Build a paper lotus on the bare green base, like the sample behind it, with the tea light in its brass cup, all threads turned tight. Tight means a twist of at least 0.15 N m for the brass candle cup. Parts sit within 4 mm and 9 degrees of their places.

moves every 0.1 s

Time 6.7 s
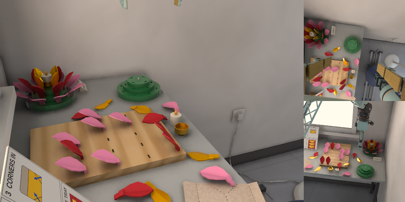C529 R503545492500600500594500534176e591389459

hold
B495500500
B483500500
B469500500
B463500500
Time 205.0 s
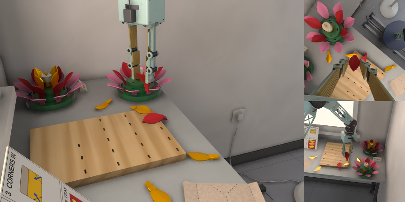C529 R495592460501600496579497439047e581430436

R482501551501483502500
R482500549501484502500
R483501549502484502500
R483504547502485502500
R487515535501489501500
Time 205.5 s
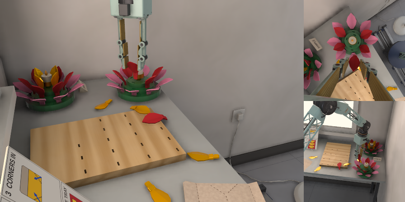C529 R485592486500600495594498465047e575439451

R492527521501493501500
R496526509
R500518502
R500508499502500501500
R500503499
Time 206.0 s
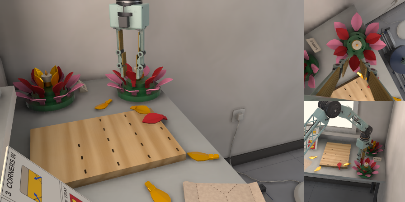C529 R484602490500600496595499470047e569445455

hold
hold
hold
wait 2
R499503501
R499505501
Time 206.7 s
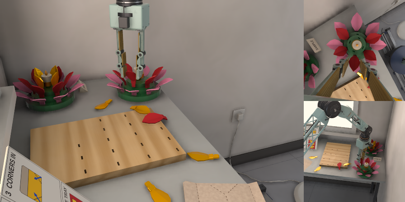C529 R484603490500600496595499470047e569445455

R499506500
R500506500
R500507500
R501508500
R501507500
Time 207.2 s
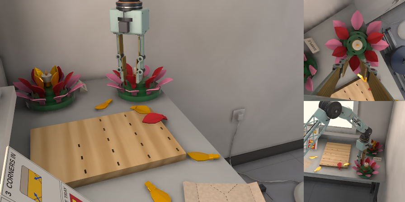C529 R484607490500600496595499470047e568447456

R500505500
R500503500
hold
hold
R500500500
hold
hold
R500500500500500500507
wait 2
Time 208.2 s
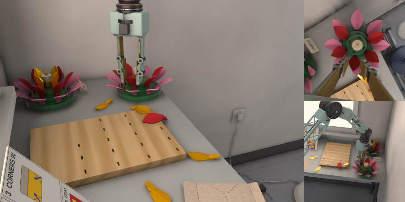C529 R484608490500600496595499470048e567448456

hold
hold
hold
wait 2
R500493500
R500484500
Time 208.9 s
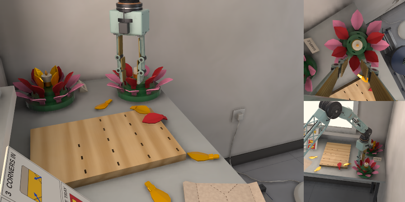C529 R484606490500600496595499470054e567447456

R503473497500502500500
R507468492501505500494
R515477481502510500500
R522492471502515500489
R525501466502518500500
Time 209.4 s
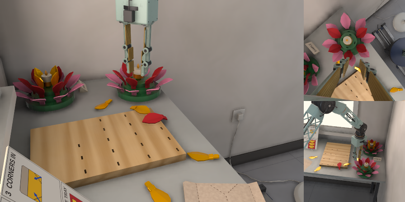C529 R491596480498600500588502453043e576437448

R526499465503519501494
R527499465503518500500
R526500465502518500495
R525502466501518501500
R525504466501518501496
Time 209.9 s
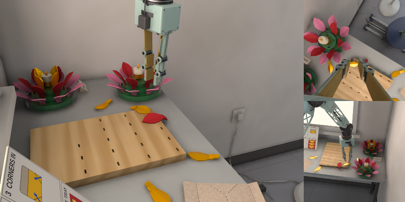C529 R506596461495600507566508425031e586426435

R525514467501517500500
R523525469501516501500
R518535476501514501500
R513538483500510500500
R507531491499506500500
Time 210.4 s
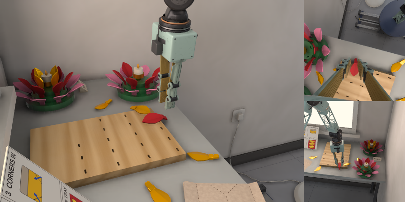C529 R516612448495599511545512411029e583427427

R505519495499503500500
R502508498
hold
hold
hold
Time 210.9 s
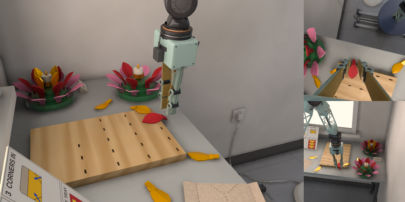C529 R517616447495599510543512410029e579429427

hold
hold
hold
R499505501
R499510501
R499515501
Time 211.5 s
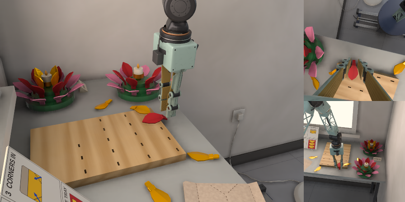C529 R517619448495599510543511410029e577431428

R499517502
R499515502
R500510501
R500503500
hold
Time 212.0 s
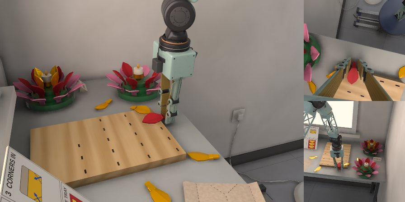C529 R516624448495599510543511410029e573435429

R500500500
R500500500500500500488
hold
R500500500
hold
hold
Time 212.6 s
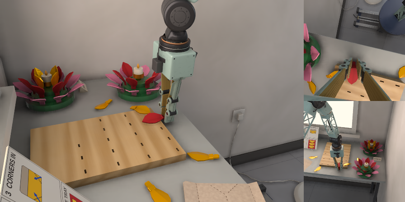C529 R516624448495599510543511410018e573435429

hold
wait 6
R500496500
R500490500
R500483500
R500479500
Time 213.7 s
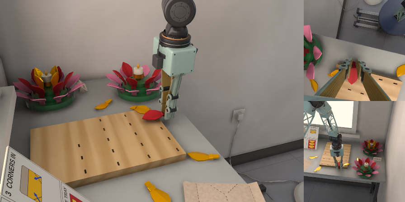C529 R516620448495599510543512411018e576432428

R500482500
R499488500
R500494500
hold
hold
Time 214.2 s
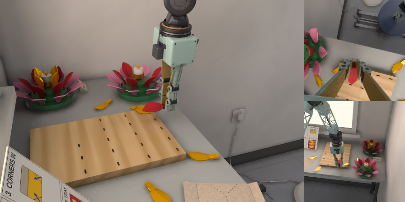C529 R516614448495599510543511410018e580429428

hold
R497501497
R493501493
R487502487
R484503483
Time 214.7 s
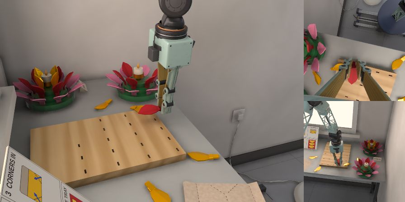C529 R512615444495599510543511410017e578430426

R485508484
R490512490
R495513495
R499509498
R500504500
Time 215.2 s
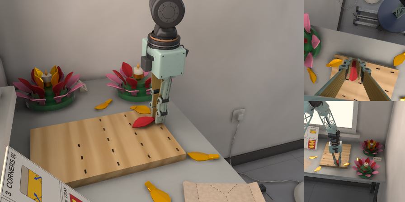C529 R509620440495599510543511410018e572434423

hold
hold
hold
R500500500500500500513
hold
hold
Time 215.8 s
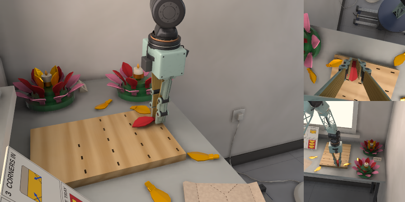C529 R509620440495599510543511410018e572434423

hold
hold
hold
hold
hold
hold
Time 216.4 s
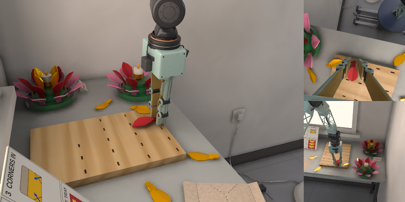C529 R509620440495599510543511410031e572434423

R501493499
R501486498500499500513
R500480498501496499500
R499481498502493497527
R499486498502489496500
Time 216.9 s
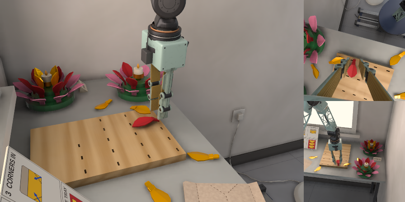C529 R509613439496599511548512413046e577430421

R497491498502485495500
R497497498503483494500
R496500498503483493500
R496500498502483494500
R496500498502483494500
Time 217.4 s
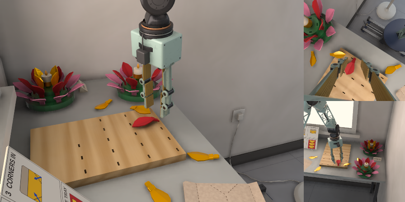C529 R507610438502599515574509433058e575432418

R497500498502483494500
R496501497502483493500
R496500497501484493500
R496500497501484494500
R497500498501484494500
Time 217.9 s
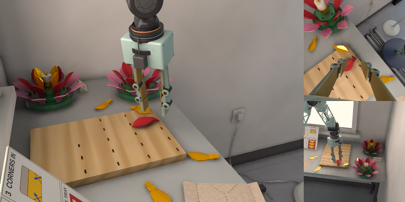C529 R505610437509598520592500461058e571435415

R496500498501484493500
R496501498501484493500
R496501498500483493500
R497499497500483493500
R497500498500484492500
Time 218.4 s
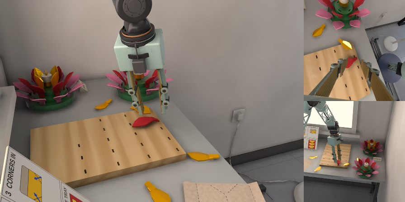C529 R503610435515596524599487492058e566439412

R496500498500484492500
R496501498499484492500
R496500497499484492500
R497500497499484492500
R496501497499485492500
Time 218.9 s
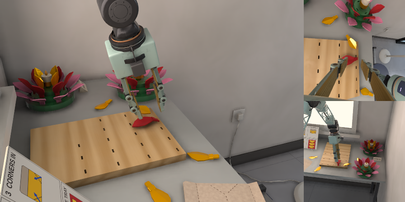C529 R501610434521593528593472523058e562443409

R496500498499485492500
R496500498498484492500
R497500498498484492500
R497501498498485491500
R496500498498485491500
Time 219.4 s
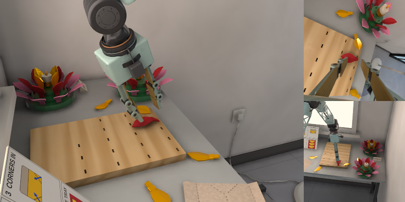C529 R499610433527591532576459550058e557448407

R496500498498485491500
R497500497498485491500
R497501498497485490500
R497500498497485490500
R496500498497485491500
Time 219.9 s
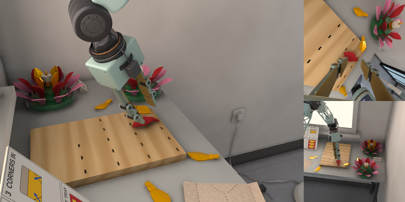C529 R497610432533587536550451571058e552453404

R496500497497485491500
R496500498496486490500
R497501498496486490500
R497500498496486490500
R497500497496486490500
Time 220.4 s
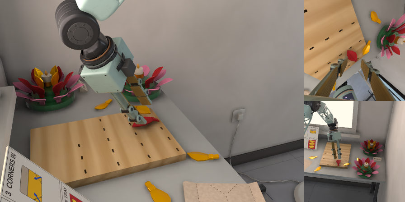C529 R495610430539583540518451585058e548458401

R496501498496486490500
R497500498496486489500
R496500498496487489500
R496500498495487489500
R496500498495487489500
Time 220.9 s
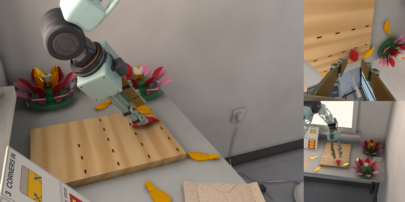C529 R493610429544578544485458590058e543465398

R497500498495487490500
R497501497495488490500
R498500498496489491500
R497501499497492493500
R499500499498496496500
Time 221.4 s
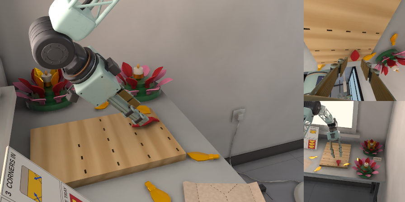C529 R492610428548574547460471587058e540470396

R499501500499498498500
hold
R500500500
hold
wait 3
R500500501498500499500
